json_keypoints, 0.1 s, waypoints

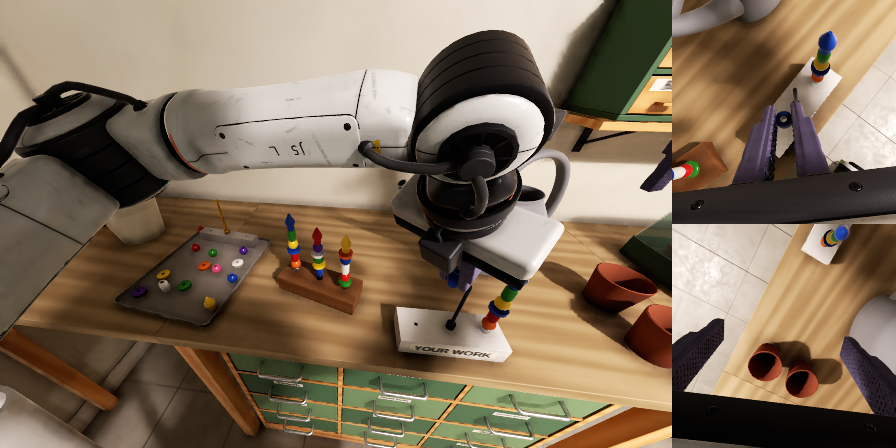R 392 -387 327, 0 0 -100, 94 34 0, 128. L 397 -141 197, 36 -34 -87, -70 -72 0, 16. Base. Head 6 35. Camera 158 9 444, 81 9 -57, 10 -99 0
{"right": {"points": [392.3, -386.8, 447.1, 322.7, -412.0, 327.2, 462.0, -362.0, 327.1]}, "left": {"points": [354.2, -99.8, 301.1, 384.3, -154.0, 196.7, 409.6, -127.9, 196.8]}, "base": [0.0, 0.0, 0.000], "head": [0.104, 0.611]}

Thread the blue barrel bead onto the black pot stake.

{"right": {"points": [392.2, -386.9, 447.3, 322.8, -412.6, 327.4, 461.6, -361.1, 327.3]}, "left": {"points": [352.2, -116.8, 293.2, 387.1, -166.6, 189.3, 401.4, -152.6, 189.3]}, "base": [-0.1, 0.0, 0.000], "head": [0.112, 0.609]}
